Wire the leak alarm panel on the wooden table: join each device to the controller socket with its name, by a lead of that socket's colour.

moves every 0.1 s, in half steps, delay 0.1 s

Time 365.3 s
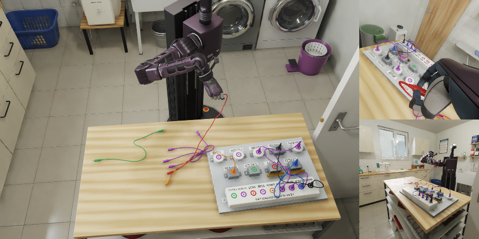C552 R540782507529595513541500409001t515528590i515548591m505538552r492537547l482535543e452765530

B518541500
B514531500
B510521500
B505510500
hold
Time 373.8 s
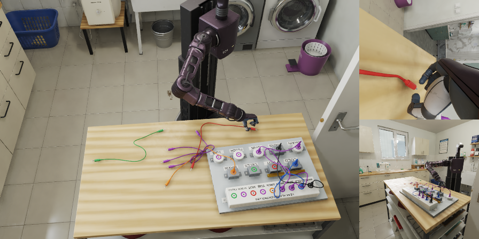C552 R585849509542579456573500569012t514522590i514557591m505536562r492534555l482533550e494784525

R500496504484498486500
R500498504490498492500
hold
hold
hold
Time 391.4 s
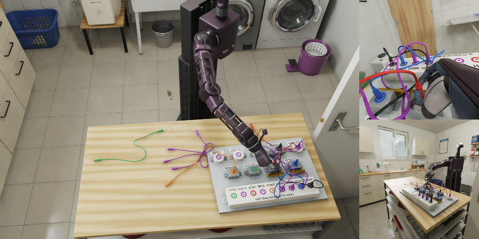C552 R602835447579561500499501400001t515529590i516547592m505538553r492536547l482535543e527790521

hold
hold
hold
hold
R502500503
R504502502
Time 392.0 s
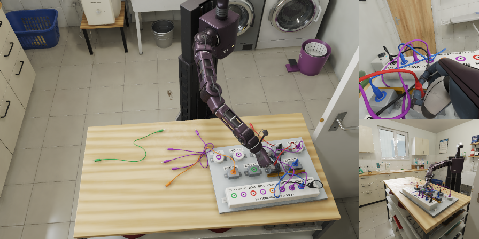C552 R603836447579561500499502400001t515529590i516547592m505538553r492536547l482535543e528791521

R502504503
R502504503
R500504504498500501500
R500506504
hold
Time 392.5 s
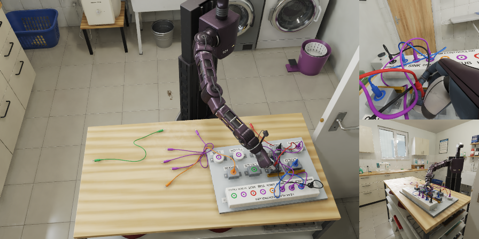C552 R603837447579562500499501400001t515529590i516547592m505538553r492536547l482535543e529792522

hold
Rt501509496i501490494
Rt501511495i501489493
Rt501513494i502487492
R499502503t502515492i502485490
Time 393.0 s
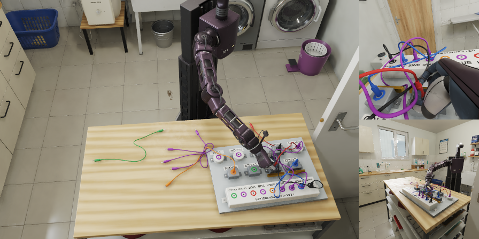C552 R603838447579562500499501400001t515529589i518547592m505538553r492536547l482535543e529793522

R501502502t502516492i501484489
R501506502
R502508503
R499510503
R499512503
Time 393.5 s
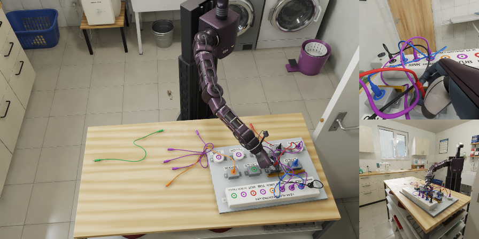C552 R604839447579562500499501400001t514529589i516547592m505538553r492536547l482535543e530794522

R499510503
hold
R500508504501500502500
hold
hold
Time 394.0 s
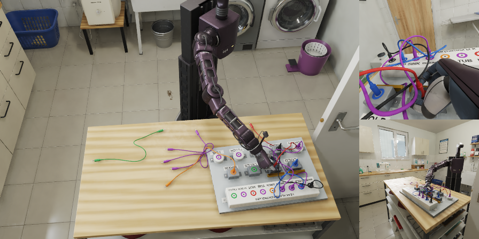C552 R604839447579561500499501400001t515529589i516547592m505538553r492536547l482535543e530795522

hold
hold
R500510504
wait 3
R499504503t502514493i503486491m500499501r500500501
R499500503t501507497i501494495m500499504r500500503l501499503
Rt500499500i500504499m500499507r500498507l501498505
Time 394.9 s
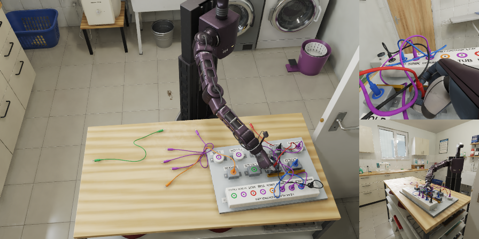C552 R604839447579562500499501400000t515529589i515547592m505538553r492536547l482535543e531795522

R500498504t499495501i499507500m500499505r500499505l501498506
R499490503t499495502i499507501m500500505
R498480501t499495502m500500504r500500502l500499502
R496474500t500499501i500501500l500500501
R497476502l500500501
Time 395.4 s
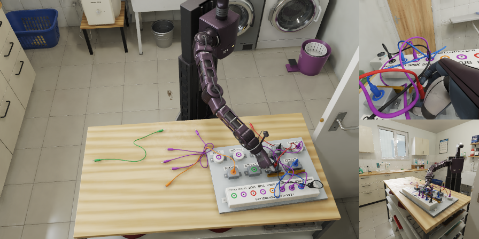C552 R603837447578562500499501400009t514524591i515555592m505537561r492534554l482533549e530793522

R498484504r500500501
hold
hold
hold
R499496503t500504499i500495500
R500496500
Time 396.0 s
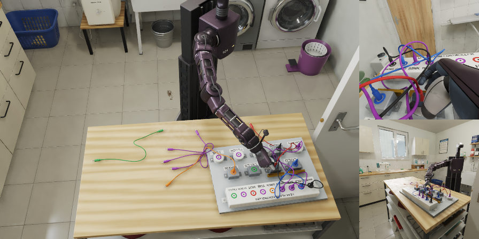C552 R603835447578562500499501400008t514525591i515554592m505537562r492534555l482533550e528791521

Ri500495500
Rt500502500i500495500
Rt500497500i501495500
Ri501495500
R499498503i501495499
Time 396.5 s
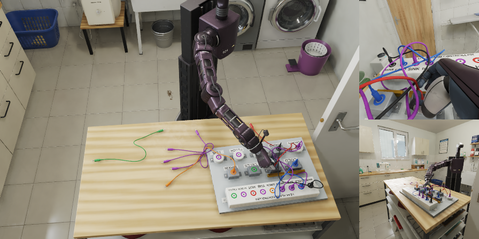C552 R603835446579562500499501400001t514528590i515547592m505537562r492534555l482533550e529791521

Ri500495499
Ri500495499
hold
Rt501507498i501495497m500500499l500500499
Rt502515494i503489492m500500497r500500498l500500498
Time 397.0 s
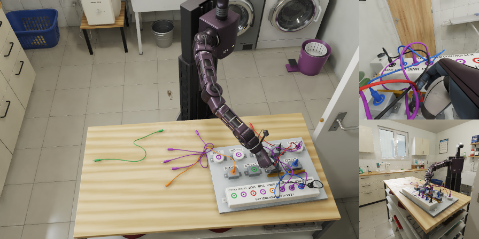C552 R603835446579562500499501400001t514525590i516541592m505537562r492534555l482533550e529792522

R500498504t503520490i504485487
Rt502519490m500500497r500500498l501500498
Rt502514493i503488491m500500497r500500498l501501498
Rt501511495i502491493r500500498
Rm500500497r500500498l500500498
Rr500500498l500500498
Rm500500497r500500498
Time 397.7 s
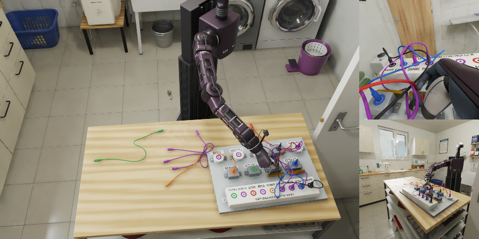C552 R603835446579562500499501400000t515526591i516542592m506537556r492534551l482533546e529791522

hold
Rm500500498r500500498l500500498
hold
R500504504
R500508504
R500514504t501512495i502490493m500501499r500501499l500501500
R500518504t501514494i502488492
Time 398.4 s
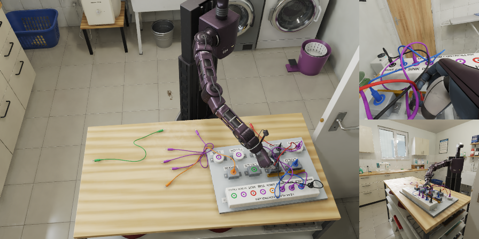C552 R603835446579562500499501400000t515527590i516542592m506537553r492534548l482534543e529792522

R499522503t501515493i503487490
R498524501t501516493i503485489r499501499
R499528503t501517491i503484487l500501499
R501528502t502518491i504483486
Rr500501500
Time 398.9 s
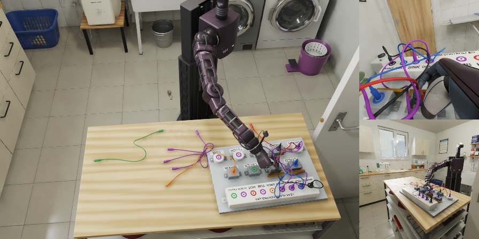C552 R603837446579561500499501400000t516529589i517541591m506538552r491536547l482535543e531794522

hold
R497524502
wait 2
R497508502t501516493i503486489m500500501l500499501
R497496502t500507497i501497496m500499504r500500502l500500502
R498492501t499497501i499510500m500500505r500497505l501499504
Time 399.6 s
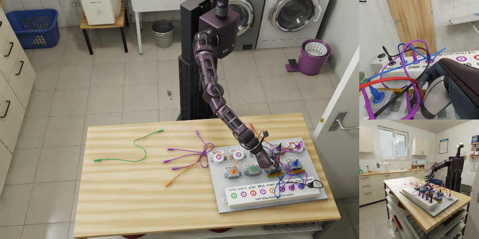C552 R603837446579561500499501400000t516529589i516541591m506538553r491536547l481535543e531795522

R497492502t498493502i498515501m500499507r500498507l501498504
R492492502t498492502i497516501m500499506l500499503
R486492504t499494501i498508501m500500505r500500504
R474490504t500498500l500500501
R465486505t501501500i500499500l500500501
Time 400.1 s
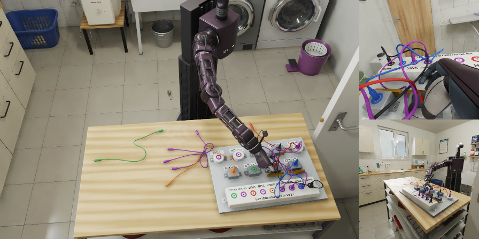C552 R602836446578562500499501400013t514521591i514558592m506536561r492534554l481534547e528792522

R458480505l500500501
R456472506l500500501
R461460505l501499502e455468495
R470448504e460462499
R482434504e468458501
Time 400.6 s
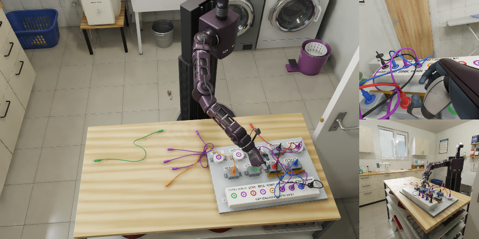C552 R592831446579562500499501400012t515522591i514557592m506537563r492534556l482533549e517787520

R489424505e476458499
R496422505e481462500
R499426506e487468501
R500440504e493476500
R500460504e496484500
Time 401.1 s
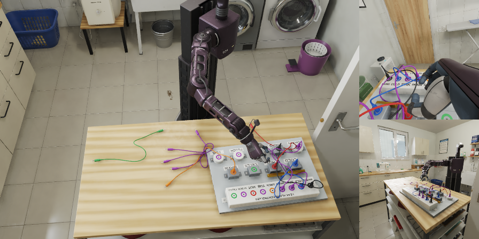C552 R589813446579562500499501400012t515522591i514557592m506537563r492534556l482533550e512777520

R500480504e497490502
hold
R499496503
hold
hold
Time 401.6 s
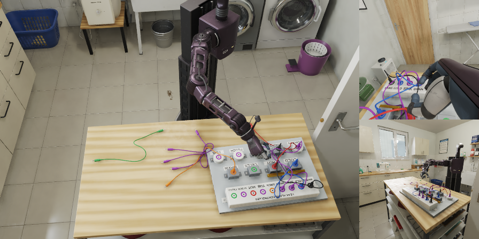C552 R589808446579562500499501400012t515522591i514557592m506537563r492534556l482533550e511774521

hold
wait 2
B499494500
B498485500
B497475500
B495465500
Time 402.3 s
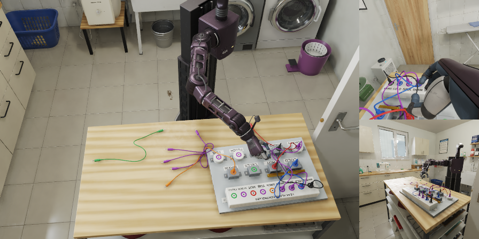C552 R588808445578562500499501400012t515522591i514557592m506537563r492534556l482533550e509774519

B494457500
B493451500
B493448499
R503498505 B493445499
B493444500
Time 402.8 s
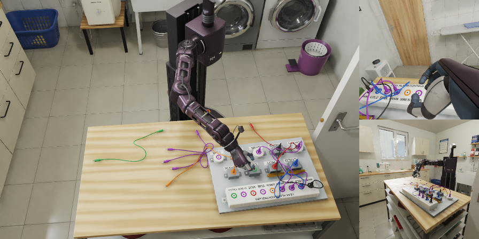C552 R567808431579562500499501400012t515522591i514557592m506537563r492534556l482533550e489774506

R502498503 B493446500
B493451500
B494458500
B495465500
R504496507500500500500 B496474500
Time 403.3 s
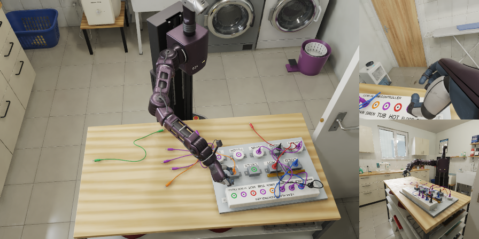C552 R544808415579562500499501400012t515522591i514557592m506537563r492534556l482533550e467774490

R503498505 B498484500
hold
hold
hold
hold
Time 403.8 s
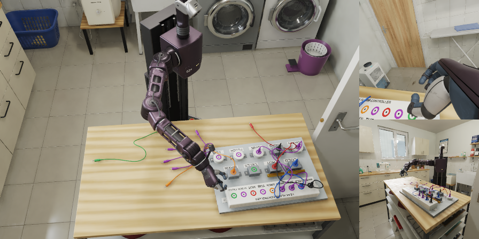C552 R539808411579562500499502400012t515522591i514557592m506537563r492534556l482533550e461774485

hold
hold
hold
hold
R498496515
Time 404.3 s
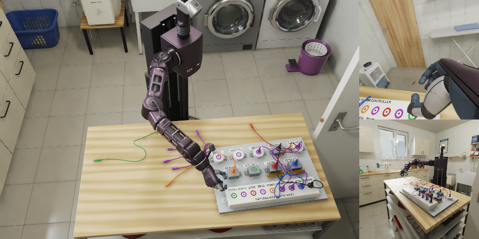C552 R539808411579562500499502400012t515522591i514557592m506537563r492534556l482533550e461774485

R493496528498496501500
R487494543497492502500
R484494559497484502500
R483494572495476503500
R482498581493468504500
